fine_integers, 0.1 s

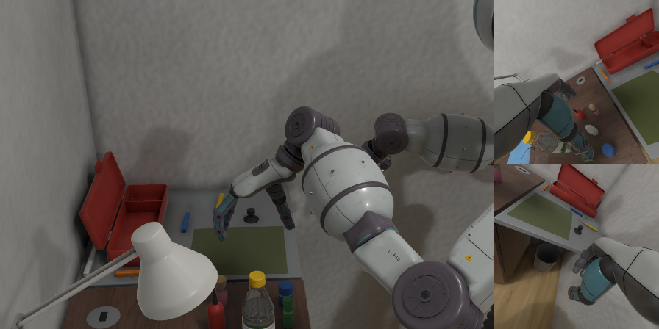R 324 -444 35, 0 0 -100, 93 -37 0, 34, tips 21 30 153, 30 84 155, 6 86 154. L 590 -114 220, 0 0 -100, -100 0 0, 119, tips 21 13 152, 30 -130 154, 6 -130 154. Base. Camera 721 1146 1043, -8 -88 -47, -99 11 -4
32376,-44358,3497,-25995,-17595,62,3401,2147,3050,15298,2967,8419,15465,591,8563,15422,58993,-11449,21989,-22214,22213,5,11900,2134,1347,15195,2996,-12956,15361,580,-13007,15449,0,0,0

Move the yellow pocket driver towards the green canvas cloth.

32642,-43834,3507,-25919,-17707,60,2625,2199,3422,15290,2967,8190,15401,590,8363,15414,58994,-11449,21986,-22214,22213,5,11900,2134,1347,15195,2996,-12955,15362,580,-13005,15450,92,-200,-74
